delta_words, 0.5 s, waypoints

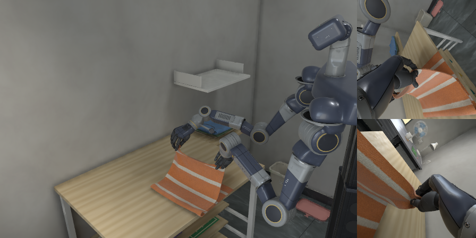R -32 757 1385, -45 89 4, -66 -30 -69, 0, tips 17 39 125, 21 51 126, 5 48 126, -12 47 122, -28 49 109. L 166 752 1165, -47 86 20, -58 -13 -80, 0, tips 20 -68 115, 20 -78 125, 5 -37 119, -13 -58 121, -28 -60 110. Base. Camera 1735, -1 39 92, 100 3 0

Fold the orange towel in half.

R right 18 down 43 away 19 tipnear 3 tipleft 2 open 1t504542475i496474486m500489493l501500500 L right 19 down 43 away 20 tipnear 3 cw 1 tipleft 2t500487490i500517497m500500500r500500500l500500500 B500500500
